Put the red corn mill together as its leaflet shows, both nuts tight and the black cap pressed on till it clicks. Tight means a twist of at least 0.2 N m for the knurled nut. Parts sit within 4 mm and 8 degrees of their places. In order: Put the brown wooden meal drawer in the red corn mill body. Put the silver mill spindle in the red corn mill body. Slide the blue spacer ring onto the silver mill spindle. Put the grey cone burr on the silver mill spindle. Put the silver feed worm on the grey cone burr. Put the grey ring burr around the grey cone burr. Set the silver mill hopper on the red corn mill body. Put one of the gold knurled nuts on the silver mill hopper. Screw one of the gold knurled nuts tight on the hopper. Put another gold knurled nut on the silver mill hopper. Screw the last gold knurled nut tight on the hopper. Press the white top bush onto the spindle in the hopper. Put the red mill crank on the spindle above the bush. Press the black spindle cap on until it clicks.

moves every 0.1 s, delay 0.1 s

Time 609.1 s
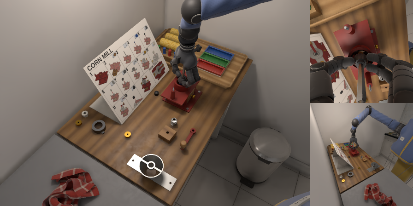C551 R531689444500600500557500418031t500470659i515523661m485524661e631561433

Rt500495500i500510500m500508500
Rt500498499i500508499
Ri500505499m500504499
hold
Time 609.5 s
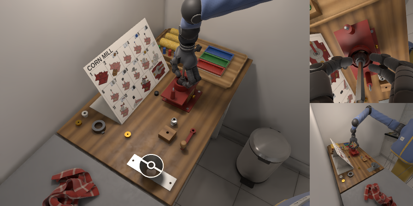C551 R531689444500600500557500418042t500466659i515531661m485531661e631561432

Rt500501500
hold
R500497498
hold
R499492499
R499483499e502492497
R500471499e504485494
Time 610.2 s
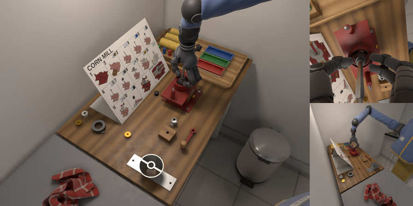C551 R531688444500600500557500418041t500467659i515531660m485531660e631560432

R500460498e506481492
R500453498e506479490
R499450499e505478489
R499454496t500501500i500499500e503480490
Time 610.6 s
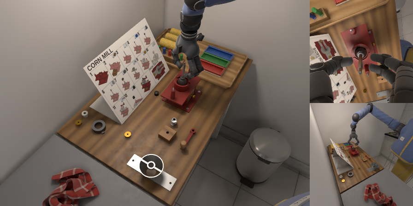C551 R531672444500600500557500418041t500467659i515531660m485531660e634552428

R498464492t500504499i500497499m500498499e501484492
R496481483500499499500t500501500i500499500m500499500
R492498471500497500500t500503499i500497499m500497500
R490514463500496500500t500502500i500497500
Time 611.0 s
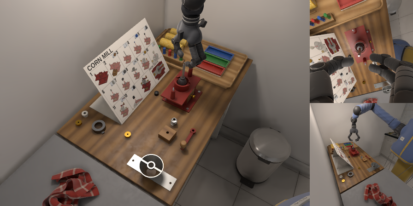C551 R530658441500600500557500418038t500470658i515530660m485530659e635544425

R490524459500495500500t500501500i500498500m500499500
R490530458500495500500t500504499i500496499m500497499e483511506
R490533459500495500500t500499500i500499500m500499500
R491535460499494500500t500502499i500498499m500497499
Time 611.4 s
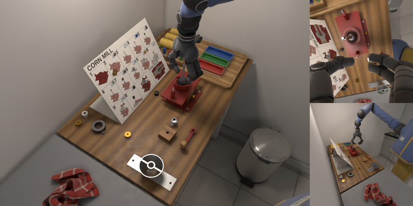C551 R526667425500600501563501422033t500472658i515527660m485528659e629547426

R491536463499494500500t500499501i500501501m500500501
R492536466500495500500e477517507
R493535469500496501500e479518506
R495529476e484518506
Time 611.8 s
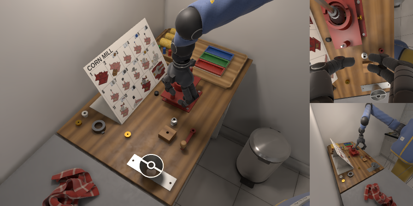C551 R522683409501600501569500428032t500472658i515526660m485527660e618553429

R497522485
R499513493
R500505497
hold
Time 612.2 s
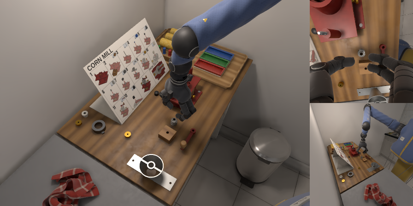C551 R520694402500600501570500429032t500472658i515527660m485527660e612559431

hold
R500505498499499500500
R499513498
R499521498
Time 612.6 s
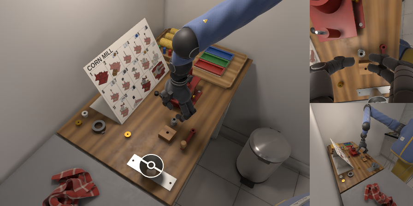C551 R520695402500600500571500429032t500472658i515527660m485527660e612560431

R499524498
R500525498e493517505
R500524499e493515504
R500521499
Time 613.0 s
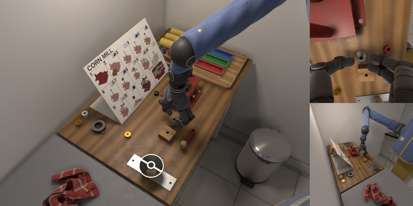C551 R520705402500600499571499429032t500472658i515527660m485527660e609566433

R500518498
R500513499
R500509499
R500504499
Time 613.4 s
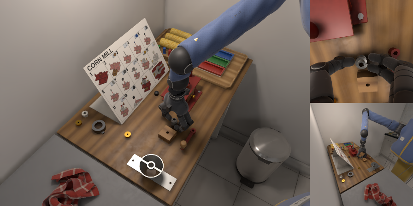C551 R520714402500600499571500429032t500472658i515527660m485527660e606572435

hold
hold
Rt500504500i500496500m500496500
Rt500505500i500495500m500495500
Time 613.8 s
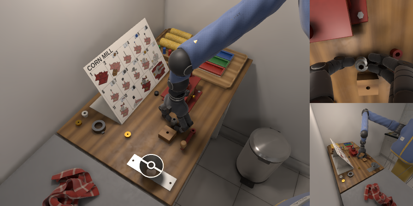C551 R520715402500600499571500429032t500472658i515526660m485527660e606573435

Ri500495500m500495500
Rt500503500i500495500m500495500
Rt500502500i500495500m500495500
Rt500499500i500498500m500495500
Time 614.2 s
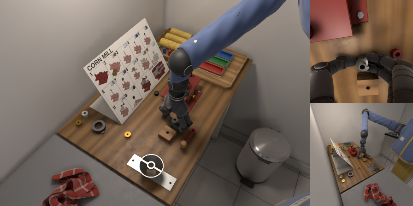C551 R520715402500600499571500429022t500477659i515521660m485521660e606573435

Rt500498500i500500499m500495500
Rm500495500
Rt500502499i500498499m500500499
Rt500505498i500497499m500500499
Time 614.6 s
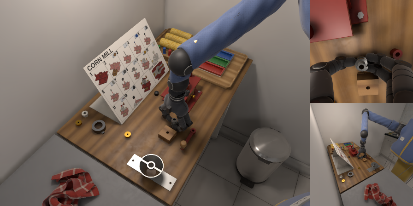C551 R520715402500600500571500429021t500475659i515520660m485516660e606573435

Rt500506498i500496499m500499499
Rt500504499m500498499
Rm500497499
hold
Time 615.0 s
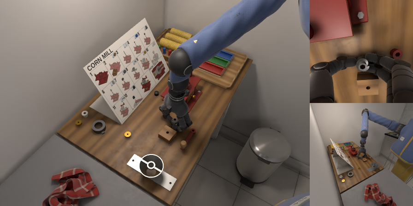C551 R520715402500600499571500429018t500477658i515519660m485517660e606573435

hold
R500490499
R500480499
R501468502501501499500e509482496
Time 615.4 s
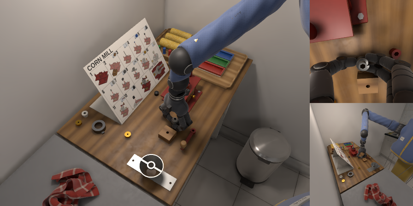C551 R520713402500600500571500429018t500477658i515518660m485517660e607572435

R502461505501503499500e512476494
R502455511500506500500e519474493
R503453516500509500500e524476494
R504453521500510499500i500497499e524479494
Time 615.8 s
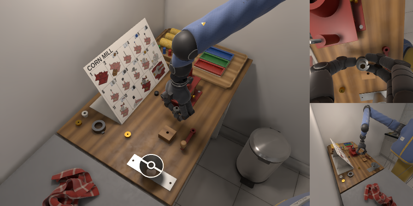C551 R521693407500600500565500424018t500477658i515518660m485517660e615559431

R505455524500510499500t500504498i500496498m500496498e522481494
R506457526500510499500e522482494
R506458528500510499500i500497499e521484494
R506459529500510499500i500496499e518486493
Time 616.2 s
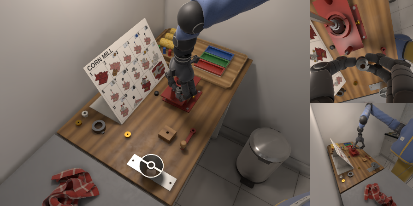C551 R524677417500600500554500416017t500478658i515518660m485517660e623553429

R507460531501510500500e517487493
R507461533501510500500e515488494
R507464533500509499500i500496498e511488494
R507469532500507499500
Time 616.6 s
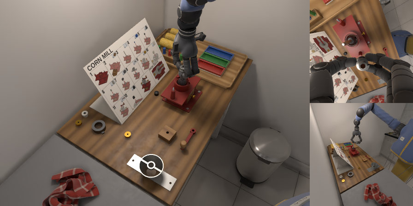C551 R527661431500600499541500409017t500478658i515518660m485517660e631546426

R506475530501505499500
R505485523
R503495514
R502499506501500500500t500503499i500497498
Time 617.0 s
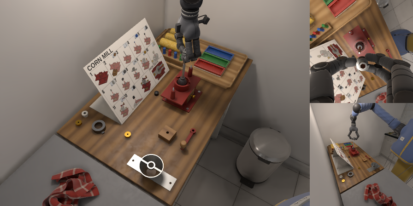C551 R530652443500600499536499407017t500478658i515518660m485517660e634543424

Ri500497499m500497499
hold
hold
R499503499499499498500
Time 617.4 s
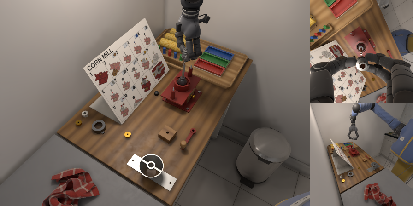C551 R530653444500600500536500407017t500477658i515518660m485517660e635544424

R499508499498497496500
R499512499497496494500
R499514499497496494500
R499512499498497496500
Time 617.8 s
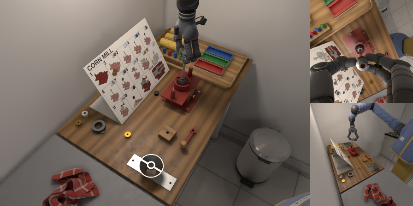C551 R530657444507600496539494408017t500477658i515518660m485517660e629544425

R500509498
R501507498
R500506498
R500505498e497503502
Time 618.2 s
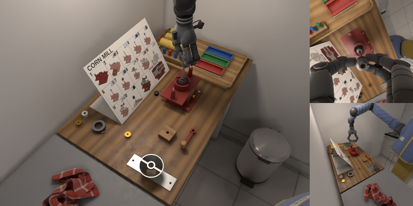C551 R530662444509599495541492409017t500477658i515518660m485517660e625547426

R499505498e497503501
R499505499e498505502
R500506499e499506503
hold
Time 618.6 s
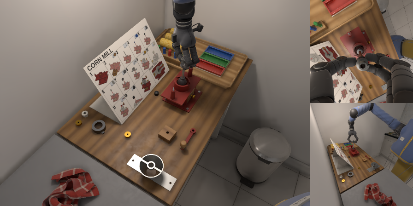C551 R530665444509599495541492409017t500478658i515518660m485517660e625547426

R500501498
Ri500496498m500497498
hold
Rt500504499m500496498
